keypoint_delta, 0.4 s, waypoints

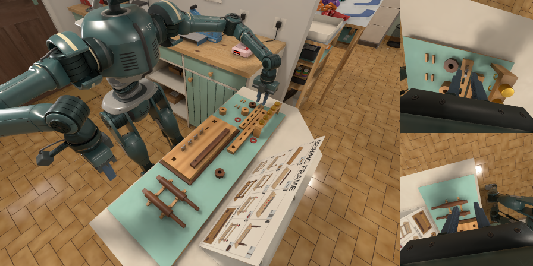R -265 470 292, 0 100 0, -78 0 63, 34. L 303 638 804, 0 100 0, 78 0 -63, 22. Base. Camera 712, -1 74 68, 100 2 0

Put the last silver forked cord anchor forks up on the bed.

R500500500 L500523500 B500500500
